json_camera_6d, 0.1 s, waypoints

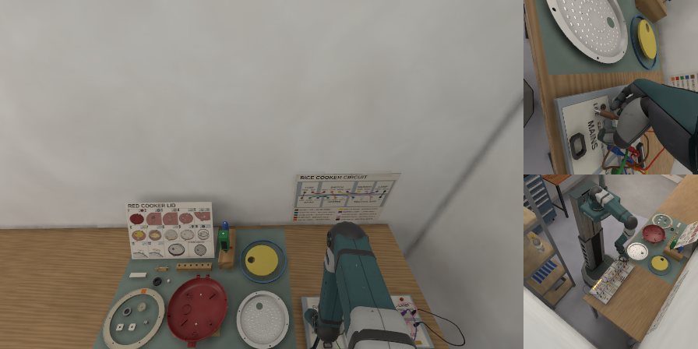R 229 615 974, 42 73 54, -48 -33 81, 11, tips 17 28 106, 17 66 108, 6 43 74. Base. Camera 1150, 0 -75 -66
{"arm": {"position": [0.229, 0.615, 0.974], "rotation": [-0.771, 0.600, -0.213, -0.480, -0.328, 0.814], "gripper": 0.011, "thumb": [0.017, 0.028, 0.106], "index": [0.017, 0.066, 0.108], "middle": [0.006, 0.043, 0.074]}, "base": [0.000, 0.000, 0.000]}

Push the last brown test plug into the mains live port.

{"arm": {"position": [0.229, 0.615, 0.973], "rotation": [-0.771, 0.600, -0.216, -0.484, -0.330, 0.811], "gripper": 0.004, "thumb": [0.017, 0.033, 0.106], "index": [0.017, 0.061, 0.108], "middle": [0.006, 0.044, 0.075]}, "base": [0.000, 0.000, 0.000]}
